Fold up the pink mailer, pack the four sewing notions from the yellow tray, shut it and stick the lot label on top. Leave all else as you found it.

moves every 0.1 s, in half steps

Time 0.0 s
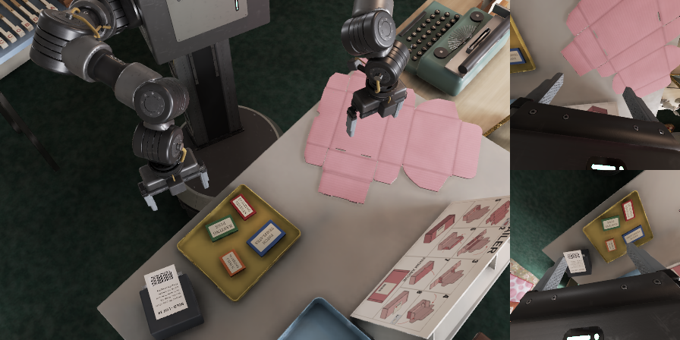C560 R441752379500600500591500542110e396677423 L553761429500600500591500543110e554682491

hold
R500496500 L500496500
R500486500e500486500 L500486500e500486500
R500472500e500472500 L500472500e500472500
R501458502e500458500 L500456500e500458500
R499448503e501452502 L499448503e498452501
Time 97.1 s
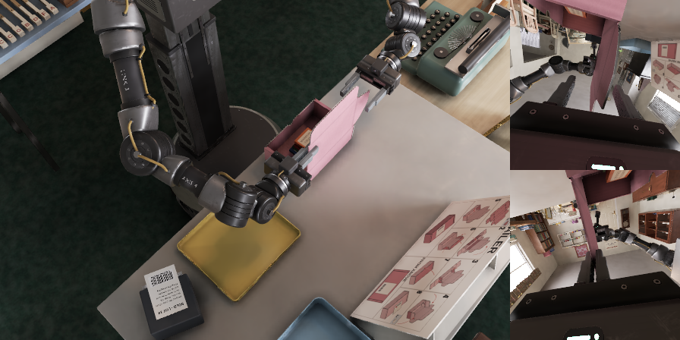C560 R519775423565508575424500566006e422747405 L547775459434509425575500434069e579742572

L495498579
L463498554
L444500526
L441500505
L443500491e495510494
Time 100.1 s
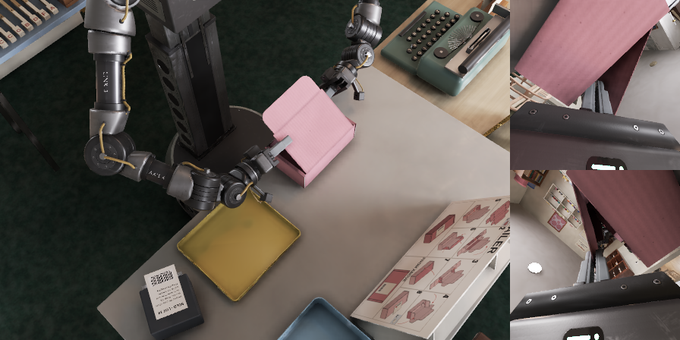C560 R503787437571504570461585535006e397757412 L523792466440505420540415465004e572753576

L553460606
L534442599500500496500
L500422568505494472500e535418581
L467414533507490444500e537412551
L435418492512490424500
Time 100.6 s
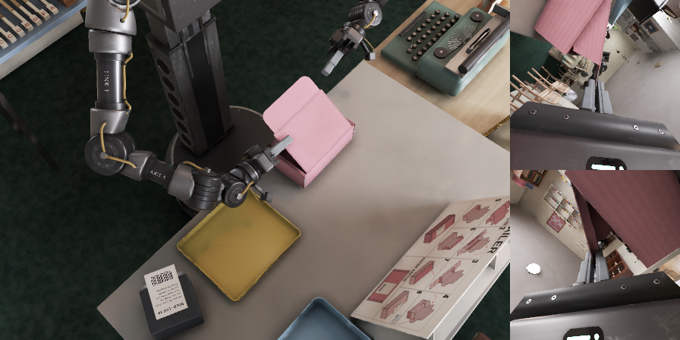C560 R503787437571505570460585534006e397756411 L528777485445517418526410464004e580736597

L420436464516494420500
L418464436518500419500
L425490418522504419500
L437512415524506427500
L445514419525508434500e464402224
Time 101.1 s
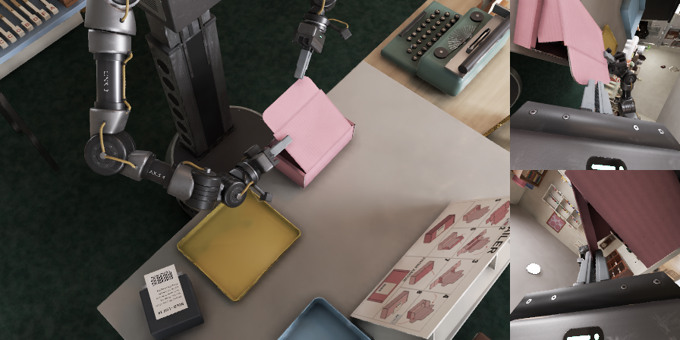C560 R503787437571505570460585534006e397756411 L509770471471558424466420451004e585726558

L451518426523510439500e420376233
L452516425526512442500e381356244
L452518423531514442500
L457522440529510452500
L466530474518504472500
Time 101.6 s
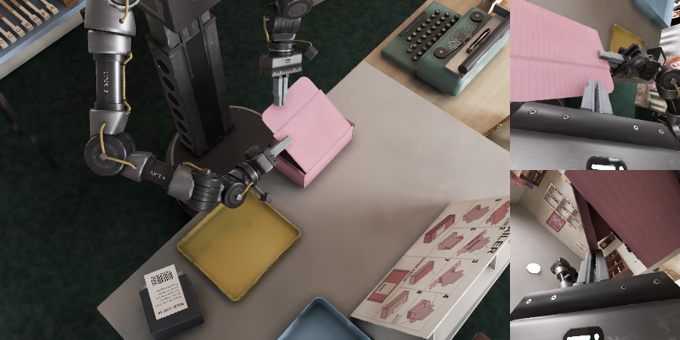C560 R503787437571505571460585534006e397756411 L496774453497580440429456445004e557698503

L480540505508500490500
L490548516
L492554512
L497556503e506564513
L504552494
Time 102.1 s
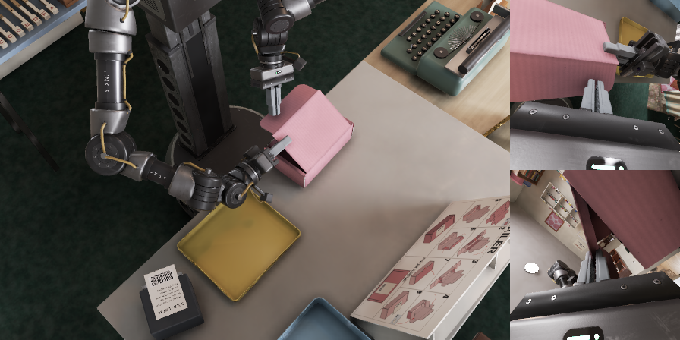C560 R503788437570505571460585533006e397756411 L494784454502581442426462445004e551705499

L514546487
L523536483
L530526480
R501500502500502496500 L527522481
R494510507492500488500 L513526490
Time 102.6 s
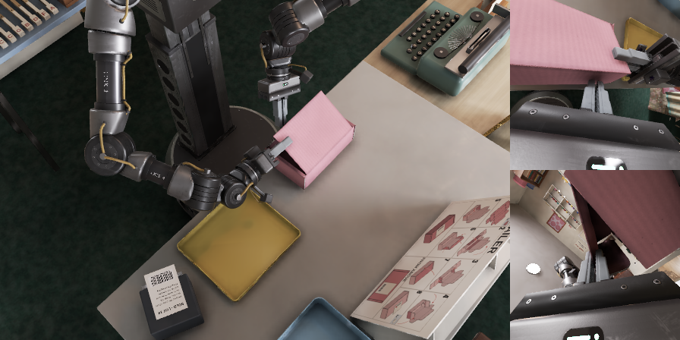C560 R503788437572505569461586534006e397756411 L498791450501582443426462444004e556712504

R488518512486498480500 L502530499
R488522512484496479500 L499530503
R490518511488496483500 L497512503502498504500
R494512507494498492500 L489472501503498512500
L492436497506500517500
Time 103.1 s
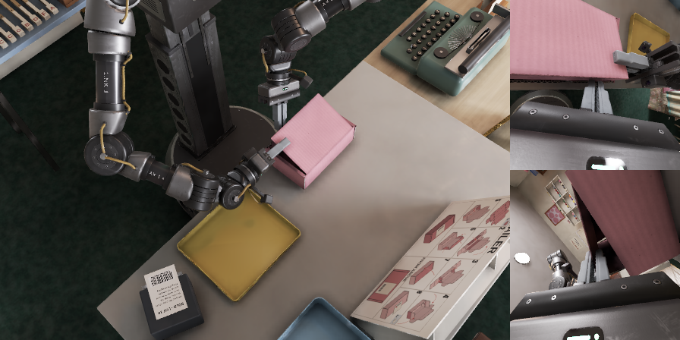C560 R502791438572504569473593524006e396757412 L497793450499583444427461444004e556714505

L507424497507500521500
L533440500509500520500
L563470502509502520500
R499502503 L573506506508502518500
L562538511508502518500e551532569
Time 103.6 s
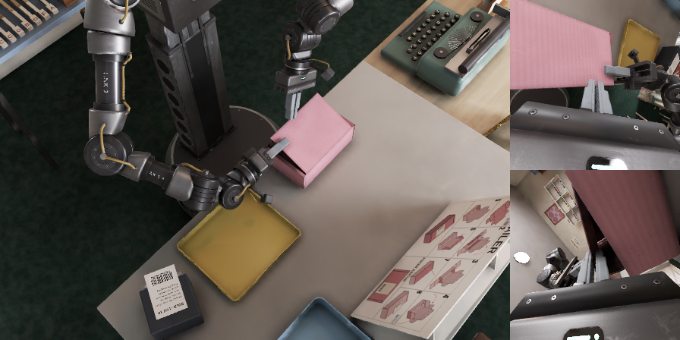C560 R502791438572504569473593523006e396757412 L506782450485585450433454442004e569708516

L536544512506502517500e532534551
L515528509e515522528
hold
L501504502
hold
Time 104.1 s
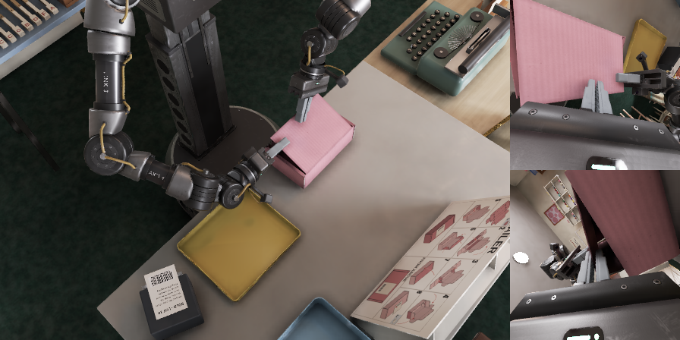C560 R502792438572504569473594523006e396757412 L511787451478585452436450441003e573712523

R498500501502498499510
R498500501502498499508
hold
hold
R502496499502500499519
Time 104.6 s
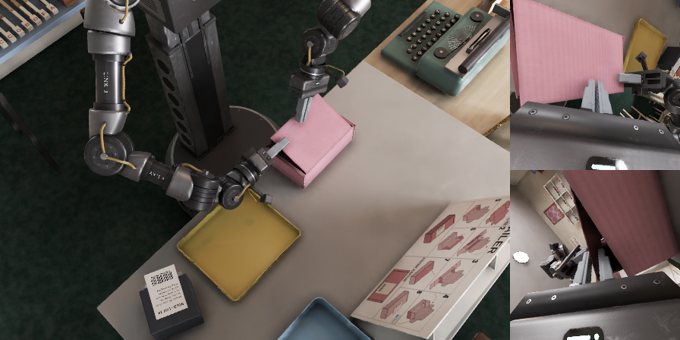C560 R501792439572504570473593523014e396757412 L511787451478585452436450441003e573712523

R503492497
R499486489
R477484464
R452488438
R437488419
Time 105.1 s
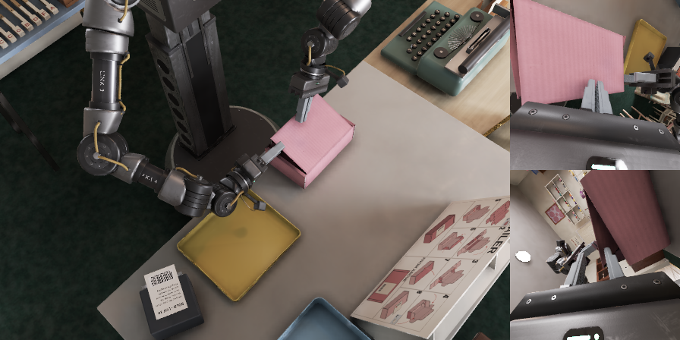C560 R496789430572503569473593524034e393754410 L511788451478585452436450441004e573712523

R434484414 L500504500
R438476412 L497514503
R444474420 L494528505
R463482444 L492536506
R485492476 L494536505
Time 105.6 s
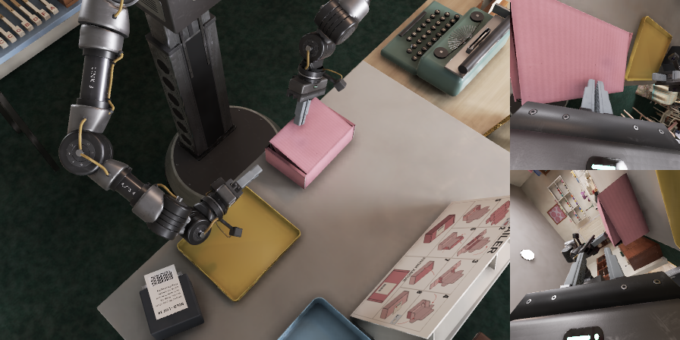C560 R483784412572503569473593524034e389743403 L510793452478585452436450441004e573716523

L495532504
L497532503
L499526503
L499520503
hold
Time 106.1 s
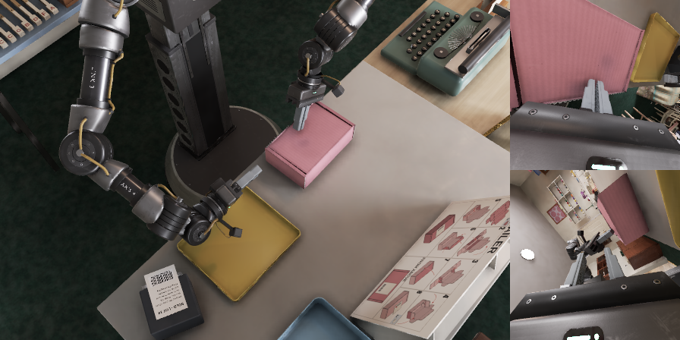C560 R483784412572503570473593524034e389742403 L510799453478585452436450441004e572721524

L498504501
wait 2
R454492481491516509500 L513468500503500501500
R407484459483534516500 L530434499503500503500
R373478444477544522500 L554416497509500509500
R372478442476546520500 L565424499515502518500
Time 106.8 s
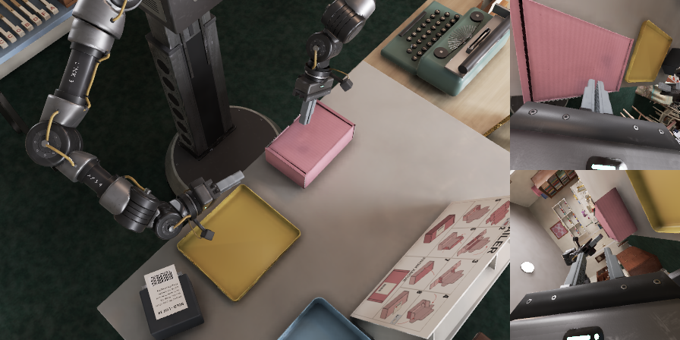C560 R468782406582516555468593520034e366737408 L515789452476586454437450440004e575713526

R385482441478546519500e372378528 L581436498518502520500
R394490436479546516500e406354515 L586446496518502520500
R400494429480546514500e445356501 L565462497513500514500
R398500421481548511500 L534480498
R397506415481550507500 L509492500
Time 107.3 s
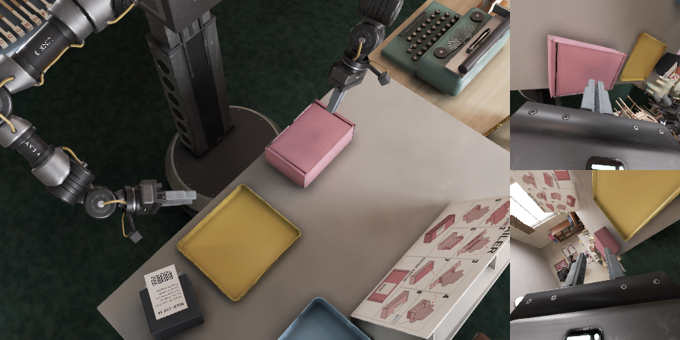C560 R441779390592536515462591517034e346704412 L531778452464587465444450434004e580703531

R398510412479550503500 L501496497500500500500
R405516407478550499500 L500500500
R409522401478550495500
R414528399476548487500
R417532400476546482500
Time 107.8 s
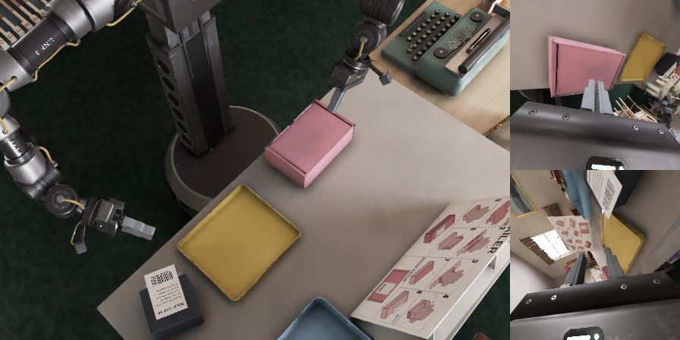C560 R419783367590532471471594515034e344703413 L532777452464586465444450434004e580703532

R441524428483532486500
R469514461
R492506486
hold
hold
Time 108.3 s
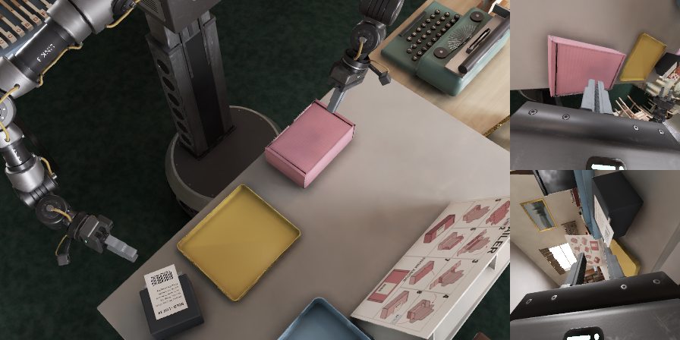C560 R411786357587524457478597511034e342714417 L531777452464587465444450434004e580703531

hold
hold
hold
R507522497493498485500
R515544493488496473500
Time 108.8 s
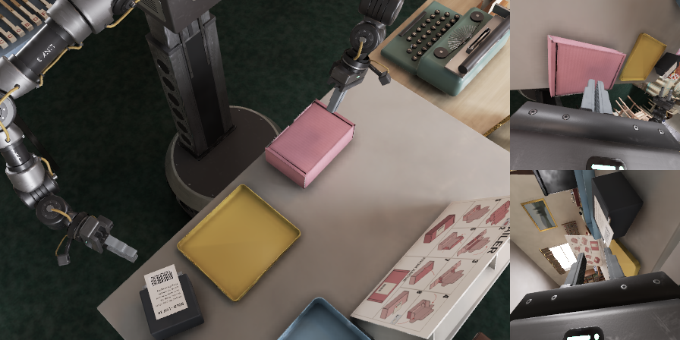C560 R411787356588521457481598509034e342718419 L531777452464587465444450434004e580703531

R522560490485496467500
R528552485485498472500
R543540483492500482500
R553522480497500493500
R546506481 L503500501
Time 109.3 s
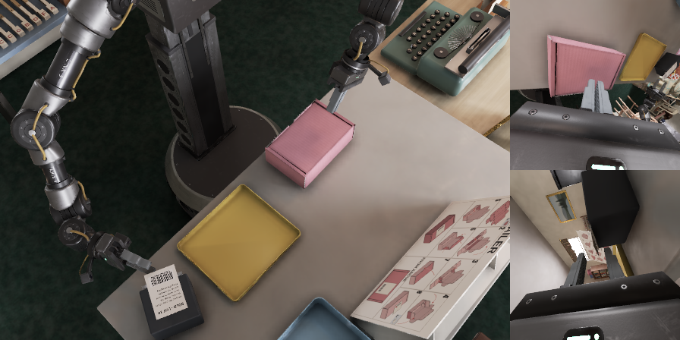C560 R418798353591500458500600500034e353749427 L531777452464587465444450434004e580703531

R534502487
R515502493
hold
hold
R500498500500500500466
